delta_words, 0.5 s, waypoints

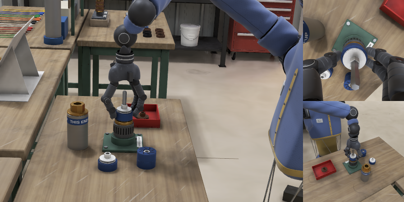R -67 625 1620, 0 100 0, 87 0 49, 53, tips 0 -38 176, 15 37 178, -15 38 178. Camera 750, 2 34 94, 100 -5 0

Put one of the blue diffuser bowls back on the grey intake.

R down 5 tipaway 0 open 2t500498500i500501500m500501500
